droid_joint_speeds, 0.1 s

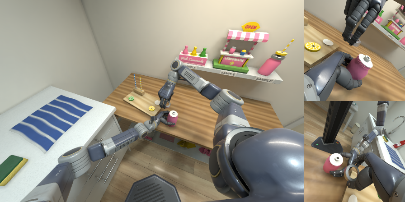R joints 42 76 -74 56 105 -108 -106, 498 -259 146, 0 1 -100, -56 83 0, 52, tips 15 11 125, 24 79 125, 6 78 125, -10 42 56, -22 42 51. L joints -2 46 -88 63 50 1 76, 426 -282 57, -30 -89 -35, -95 32 0, 58, tips 15 -11 124, 21 -83 125, 3 -85 125, -12 -84 121, -28 -80 109. Torso joints 560. Base. Head -19 47. Camera 110 -28 641, 65 -22 -73, -32 -95 0

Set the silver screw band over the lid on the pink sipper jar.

[0.16, 0.44, -0.76, 0.47, 0.45, -0.15, -0.93, 0.61, 0.000, 0.000, 0.000, 0.000, 0.000, 0.000, 0.000, 0.000, 0.000, 0.000, 0.000, 0.000, 0.000, 0.000, 0.000, 0.01, 0.00, 0.01, 0.02, 0.00, -0.02, -0.01, 0.55, 0.000, 0.000, 0.000, 0.000, 0.000, 0.000, 0.000, 0.000, 0.000, 0.000, 0.000, 0.000, 0.000, 0.000, 0.000, -0.007, 0.000, 0.000, 0.00, 0.00, 0.00]
